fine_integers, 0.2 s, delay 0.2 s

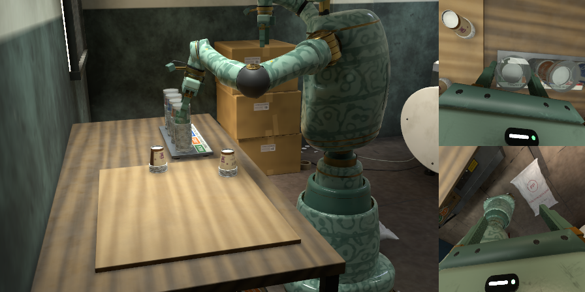R 350 -263 327, 0 0 -100, 0 -100 0, 110. L 529 331 156, 32 12 -94, 35 -94 0, 61. Base. Camera 22 1720 519, 25 -92 -31, -97 -26 -2
34976,-26347,32680,31415,8,-19,11000,52912,33120,15586,-29833,-5412,-5241,6144,0,0,0

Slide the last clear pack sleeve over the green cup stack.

34990,-26348,32665,31414,9,-16,11000,52905,33075,14815,-29834,-5407,-5239,7444,0,-1,0
